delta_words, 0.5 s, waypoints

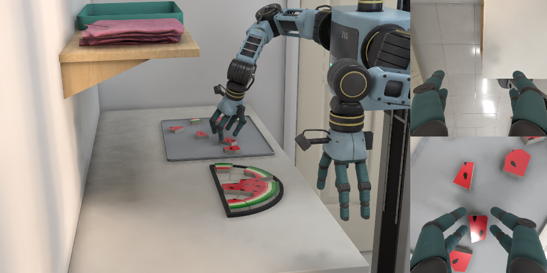R 53 561 1720, -21 94 27, 78 0 62, 40, tips 19 -28 131, 19 28 131, -19 28 131, -19 -28 131. L 244 440 945, 0 100 0, -12 0 99, 112, tips 19 66 131, 19 -66 131, -19 -66 131, -19 66 131. Base. Camera 602, -1 32 95, 100 2 0

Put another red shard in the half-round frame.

R down 14 tipaway 0 open 1t500500501i500500500m500500500r500500500 L right 0 B500500500
